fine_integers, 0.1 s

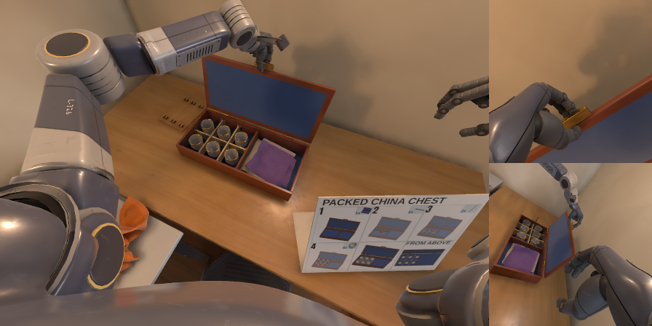R 428 -361 1198, 15 21 -97, 55 79 26, 42, tips 15 18 125, 24 75 125, 6 75 125, -10 40 66, -21 39 60. L 711 43 1101, 22 -6 -97, -93 28 -22, 14, tips 15 -32 124, 24 -62 126, 6 -62 125, -10 -40 66, -21 -39 60. Base. Head 9 59. Camera 102 9 1476, 51 8 -86, 16 -99 0
42824,-36090,119824,9141,28977,3813,4158,1482,1841,12456,2377,7496,12550,629,7503,12532,-989,4034,6624,-2119,3942,5960,71099,4320,110121,-17895,23971,-2700,1426,1513,-3239,12435,2364,-6150,12560,645,-6180,12547,-955,-4010,6620,-2150,-3930,5962,0,0,0,1572,10243

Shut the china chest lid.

42811,-36090,119818,9138,28971,3809,4174,1487,1856,12457,2372,7476,12547,624,7481,12526,-991,4035,6622,-2097,3943,5974,69150,4836,110344,-17751,24015,-2854,1227,1492,-3219,12418,2363,-5955,12502,639,-6001,12483,-1002,-4050,6596,-2115,-3942,5906,-7,0,1,1569,10242
